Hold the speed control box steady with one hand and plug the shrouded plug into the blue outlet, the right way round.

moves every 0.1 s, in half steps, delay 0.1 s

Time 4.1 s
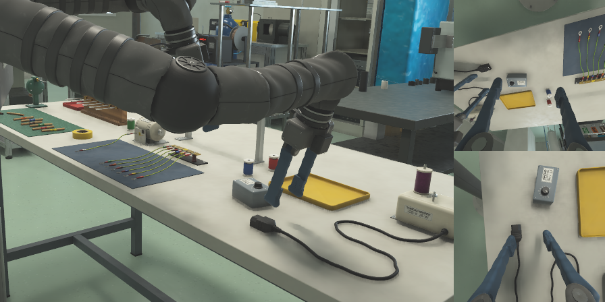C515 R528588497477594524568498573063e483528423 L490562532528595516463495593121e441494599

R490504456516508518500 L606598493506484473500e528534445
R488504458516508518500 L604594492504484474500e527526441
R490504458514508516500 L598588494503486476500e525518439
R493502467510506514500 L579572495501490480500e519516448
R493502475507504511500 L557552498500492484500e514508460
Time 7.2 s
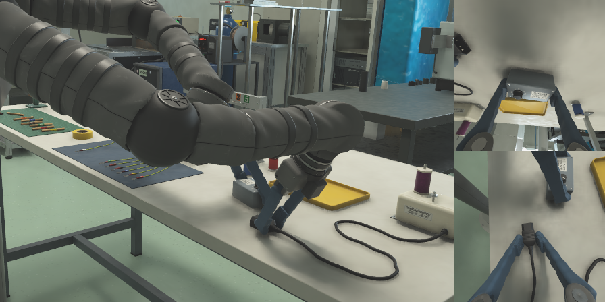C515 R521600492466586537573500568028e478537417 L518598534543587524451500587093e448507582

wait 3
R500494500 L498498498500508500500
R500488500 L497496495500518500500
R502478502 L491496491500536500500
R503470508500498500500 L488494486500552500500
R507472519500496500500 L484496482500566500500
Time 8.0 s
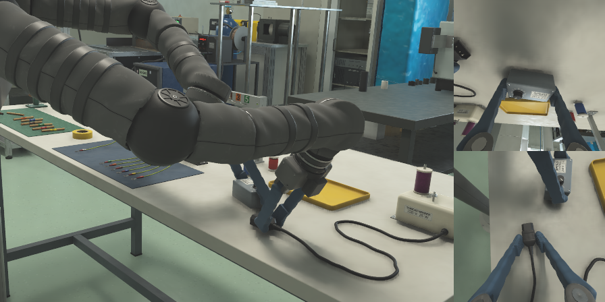C515 R521599492466587537573500568028e478536417 L517598533546587519461500592093e447506585

R509476534500494500500 L483496477500576500500
R513486548500494500500 L481498477500580500500
R518492559500494500500 L479498477500582500500
R519496563498494500500 L477500477498582500500
R521498566498494500500 L477500477498582500500
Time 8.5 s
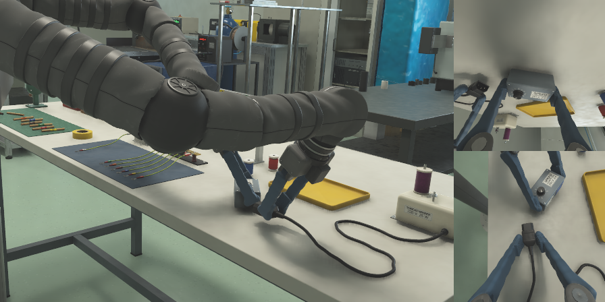C515 R523595500464586536571500571028e481533427 L514598529549587495510499599093e442504597

R521500566498494498500 L477500477498582500500
R519500565500494498500 L477500479500578500500
R516506559500494498500 L480504483500566500500
R509510552500494500500 L484508486500550500500
R501516538500494500500 L489512490498532500500
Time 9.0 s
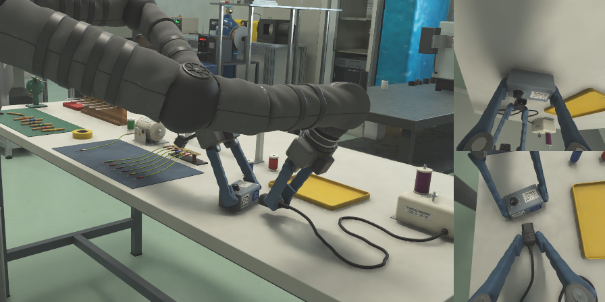C515 R527595512463586534568500574028e484530443 L510598524541587472557500582093e439502602

R494516527 L491516495
R489514519500496498500 L492520499500508500500
R488510514 L492522499
R490506511e495514503
R495502507
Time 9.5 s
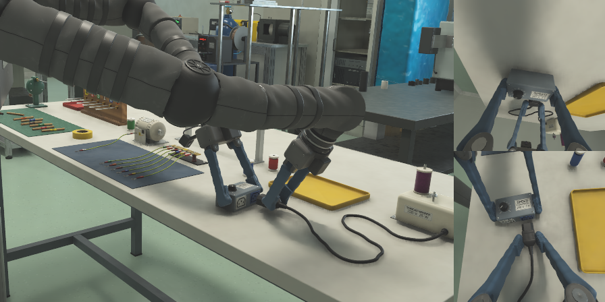C515 R525598517462587533565500576028e483531447 L509598523538586467565500576093e439502602

L492522501
R498500502
hold
hold
hold
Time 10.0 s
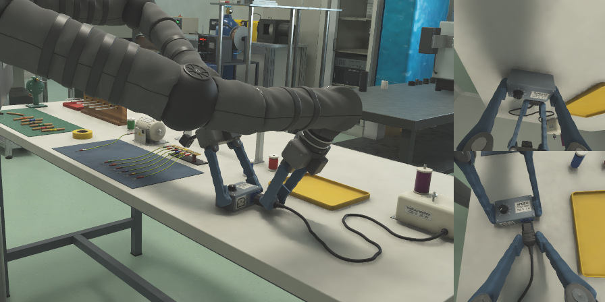C515 R525598517462587533565500576028e483532447 L509598523538586467566500575093e439502602

R500500502
R497498506498500500500
R495498507
R493498507
R493500507
R491500507
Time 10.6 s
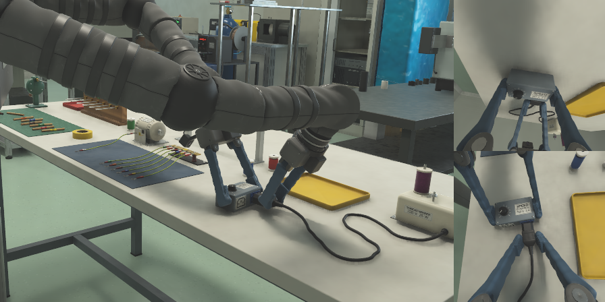C515 R524598518463587532565500576028e483532447 L509598523538586467566500575093e439502602

R490500511
R488500510
R491500509
hold
hold
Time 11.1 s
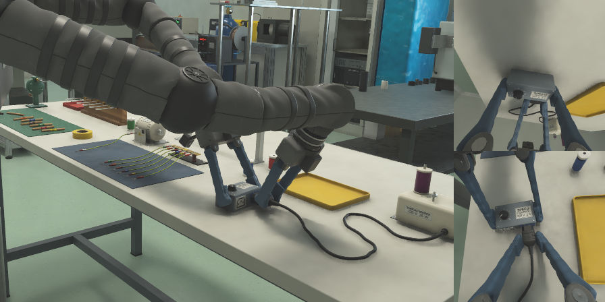C515 R522598520463587532565500576028e482533446 L509598523538586467566500575093e439502602

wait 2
R495500505 L494522499
R493500509502498502500
R490500511
R488500512 L496524497
R486500514
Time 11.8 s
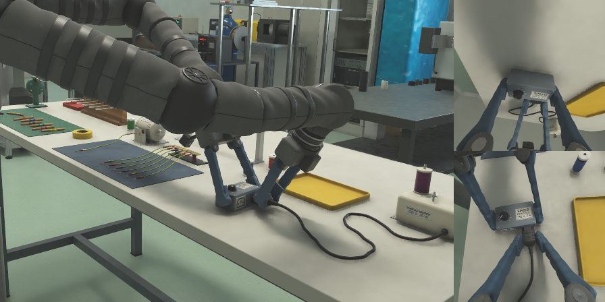C515 R522598520462587532565500576028e482533446 L509598523538587467566500575093e439502602

R484500516502500502500 L497524495
R484500516 L499524496
R481500520503500505500 L499522494
R479500521
R477500523 L501522492
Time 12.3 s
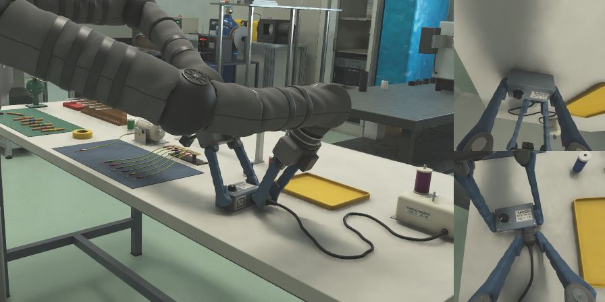C515 R521598521463587532566500575028e482533446 L509598523537587467565500576093e439502602

R474500527
R472500528 L503520490
R469500530505498507500 L504520488
R469502530 L506520489
R468502530
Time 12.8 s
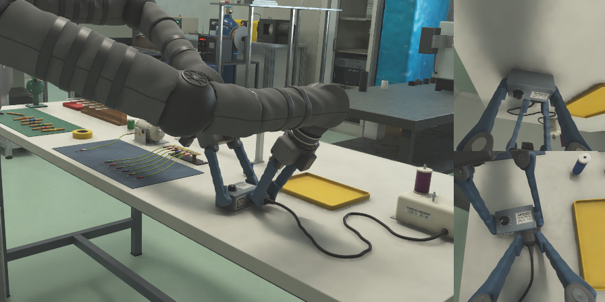C515 R520598522463587532566500575028e482534446 L509598523538587468565500576093e439502602

R465502533
R500500500500500500500 L500500500500500500500
hold
hold
hold
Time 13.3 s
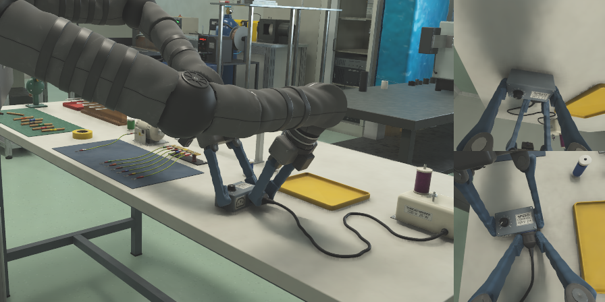C515 R519598523463587533566500575028e482534445 L509598523538587468565500576093e439502602

L500500500
R502500498 L500500502
hold
R504500499 L497502504
R505500497 L497506504
L495508503
R507500495
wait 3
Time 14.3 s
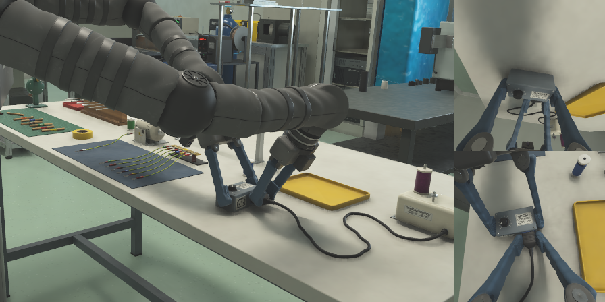C515 R519598522462587533566500575028e482534445 L509598523538587467565500576093e439502602

R505500497498500498511 L497504504500498500516
R502500498498500498514 L498502502500498500519
L500500502
hold
R500500502500500500500
L500500500500500500500
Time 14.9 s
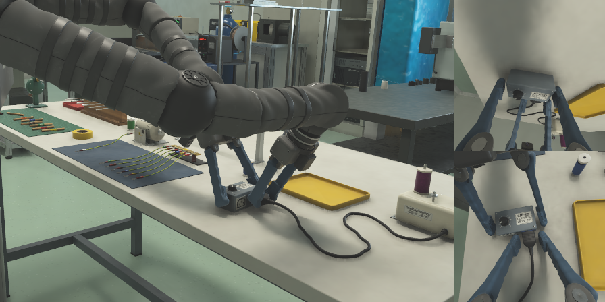C515 R520598522463587532566500575042e482534445 L509598523538587468565500576112e439502602

R500500500
R500498500 L500498500
R503492496 L497492504
R507484493500500500504 L493482507
R514466488 L486466514
R521448483500500500514 L479448519
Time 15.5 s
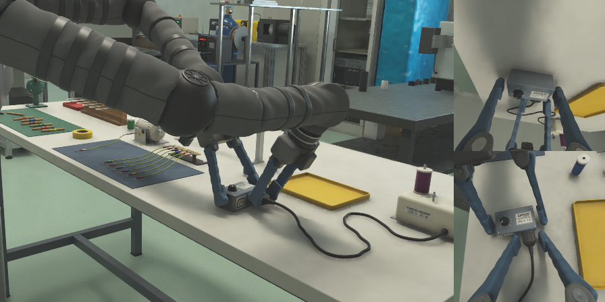C515 R520597521463587533566500575042e482533445 L509597524538587468565500576112e438500603

R525426477 L475426523
R526410475500500500504 L472412524
R526400475 L475400523
R523398479 L475398521
R519414482 L480414515
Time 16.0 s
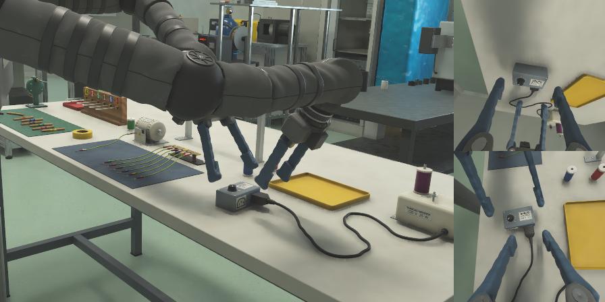C515 R525582517463587533566500575060e486523442 L504582528538587468565500576112e433489610

R514434488 L484436510
R507460493 L491462507
hold
L500492502
Re499506504
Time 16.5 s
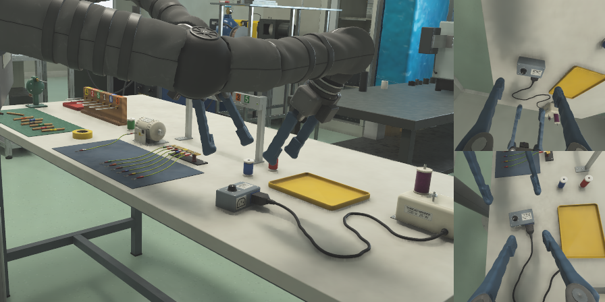C515 R527571516463587533566500575060e487518441 L501572530538587468565500576112e430483612

hold
hold
hold
hold
hold
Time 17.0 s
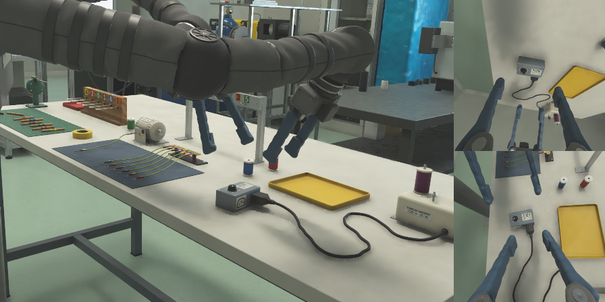C515 R527571516463587533566500575060e487519441 L502572530538587468565500576112e430483612

hold
hold
hold
hold
hold
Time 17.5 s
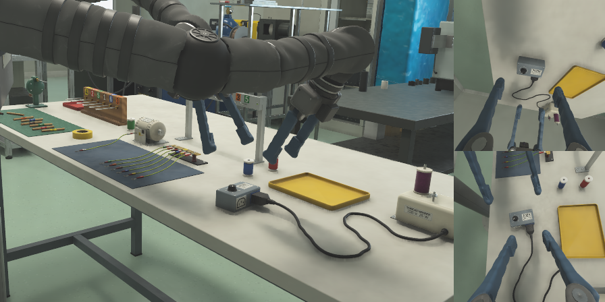C515 R527571516463587533566500575060e487519442 L502572530538587468565500576112e430483612

hold
hold
hold
hold
hold
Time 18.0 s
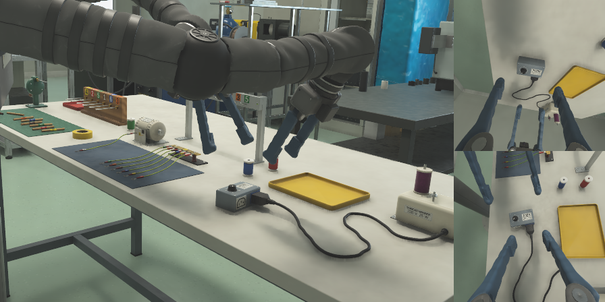C515 R527571516463587533566500575060e487519442 L502572530538587468565500576112e430483612

done
